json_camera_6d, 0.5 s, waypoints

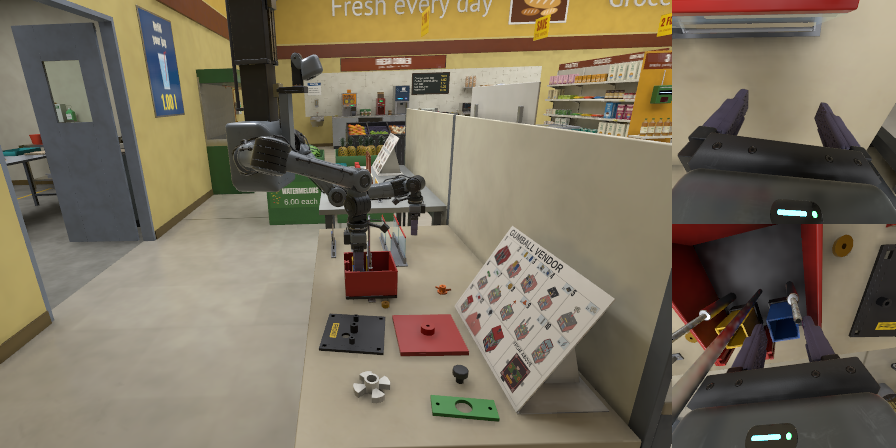R 74 135 1252, 3 95 31, 1 31 -95, 52. L 356 22 1713, 3 95 32, 19 -32 93, 94. Base. Camera 631, -3 -95 -32
{"right": {"position": [0.074, 0.135, 1.252], "rotation": [0.999, -0.035, 0.003, 0.013, 0.313, -0.950], "gripper": 0.052}, "left": {"position": [0.356, 0.022, 1.713], "rotation": [-0.981, -0.032, 0.193, 0.194, -0.316, 0.929], "gripper": 0.094}, "base": [0.000, 0.000, 0.000]}

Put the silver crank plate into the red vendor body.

{"right": {"position": [0.073, 0.113, 1.245], "rotation": [0.999, -0.033, 0.002, 0.013, 0.312, -0.950], "gripper": 0.052}, "left": {"position": [0.356, 0.022, 1.713], "rotation": [-0.981, -0.032, 0.193, 0.194, -0.316, 0.929], "gripper": 0.094}, "base": [0.000, 0.000, 0.000]}
